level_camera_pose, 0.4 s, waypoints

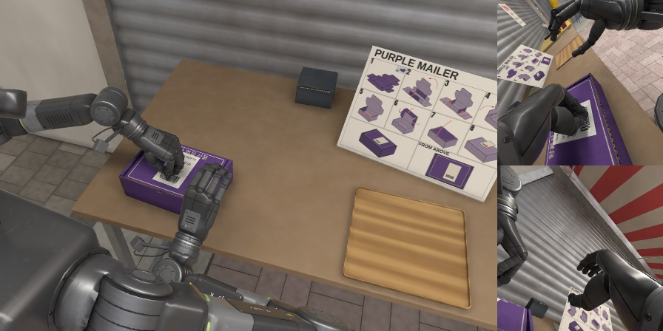R -76 689 590, 40 18 90, 7 -98 16, 50, tips 15 14 124, 21 79 125, 4 80 125, -12 80 122, -27 82 109. L -198 778 683, 7 100 -1, -97 8 22, 0, tips 12 -44 121, 22 -48 125, 3 -50 125, -13 -51 122, -28 -53 109. Base. Camera 1651, 0 74 68, 100 -1 0
R481672398540518590507402516050t500500500i500500500m500500500r500500500l500500500 L450694421507600499403508522000t500500500i500500500m500500500r500500500l500500500 B500500500

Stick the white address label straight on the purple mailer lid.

R481673398540518590507402516050 L450693421507600498403507523000t502502501i500497501m500501501r500499500
